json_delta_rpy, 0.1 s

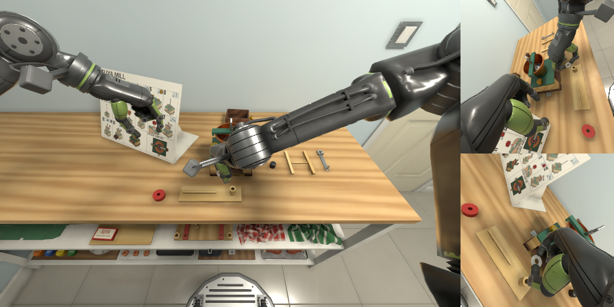R 395 30 110, 1 1 -100, 90 43 1, 9, tips 18 30 107, 18 63 108, 6 44 64, -10 42 57, -22 41 52. L 430 213 244, 0 -1 -100, -43 90 0, 22, tips 15 -21 125, 15 -73 126, 7 -43 74, -10 -40 66, -21 -39 59. Base. Head 0 46. Camera 103 2 497, 70 0 -72, 0 -100 0

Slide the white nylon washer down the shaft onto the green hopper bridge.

{"right": {"position": {"x": 7.3, "y": -2.0, "z": 16.7}, "rotation": {"roll": 0.0, "pitch": -0.1, "yaw": -0.9}, "grip": 0.00}, "left": {"position": {"x": 0.3, "y": -0.2, "z": -0.1}}}
